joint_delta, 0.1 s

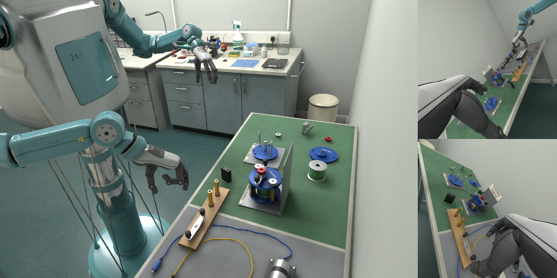R joints 30 42 -42 98 39 -58 13, 492 -236 176, 2 -5 -100, 91 42 0, 42, tips 15 8 124, 16 86 125, 6 44 74. L joints -8 43 12 116 76 -65 -25, 385 303 257, 9 -27 -96, -79 56 -23, 96, tips 15 12 123, 21 -106 124, 4 -106 125. Torso joints 491. Base. Camera 820 -687 656, -35 77 -53, 93 36 -9

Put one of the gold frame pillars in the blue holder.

R490455517483440476598501t500499500i500500500m500500500 L566521429474464490459500
